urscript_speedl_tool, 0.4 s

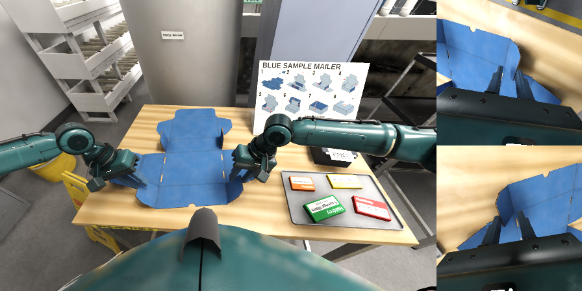R 63 462 295, -36 93 -2, -93 -36 -5, 35. L -239 461 276, 36 93 2, -93 36 -6, 27. Base. Head -4 47. Camera 1335, 0 73 68, 100 0 0

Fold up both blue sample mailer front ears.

speedl(in_tool([0.000, -0.004, -0.017, -0.17, -0.01, -0.01]), a=5) # right
rq_move(173) # right
speedl(in_tool([0.000, 0.004, -0.018, 0.17, 0.01, -0.01]), a=5) # left
rq_move(175) # left
set_base([0.000, 0.000, 0.000])
set_head([0.00, 0.00])
